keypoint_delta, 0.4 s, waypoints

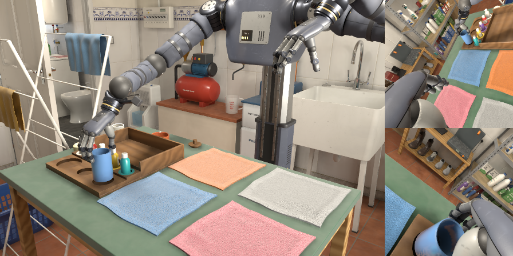R -286 399 938, 0 100 0, -65 0 -76, 57, tips 15 11 124, 21 83 125, 4 83 126, -13 77 122, -28 79 109. L 279 125 884, 0 100 0, 98 0 17, 96, tips 15 12 123, 21 -106 124, 4 -106 125, -13 -107 122, -28 -104 102. Base. Camera 507, 0 32 95, 100 1 0

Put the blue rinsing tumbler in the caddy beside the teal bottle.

R500506501490500487510500511t500512499i500491499m500495499r500500500l500500500 L500500500 B500500500
